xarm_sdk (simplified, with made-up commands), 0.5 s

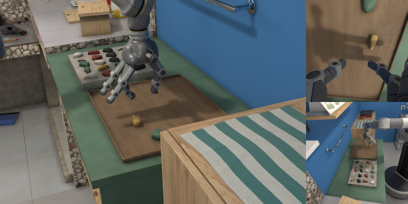R 371 -418 93, 0 0 -100, -79 61 0, 54, tips 0 -39 176, 30 122 159, 0 38 178, -30 125 157. Base. Camera -622 -1006 628, 78 44 -45, 46 -88 -5
arm.set_servo_cartesian([371.2, -418.0, 92.9, -179.9, 0.2, -127.9])
arm.set_gripper_position(304)
arm.move_thumb(0.0, -39.4, 175.7)
arm.move_index(30.3, 122.3, 159.2)
arm.move_middle(0.0, 38.3, 178.0)
arm.move_ring(-30.3, 124.7, 156.9)
base.move(0.0, 0.0, 0.0)

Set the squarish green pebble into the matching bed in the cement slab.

arm.set_servo_cartesian([281.9, -499.1, 82.2, -179.8, 0.0, -141.6])
arm.move_thumb(0.0, -39.2, 175.7)
arm.move_index(30.3, 125.4, 156.2)
arm.move_middle(0.0, 38.6, 177.9)
arm.move_ring(-30.3, 125.1, 156.7)
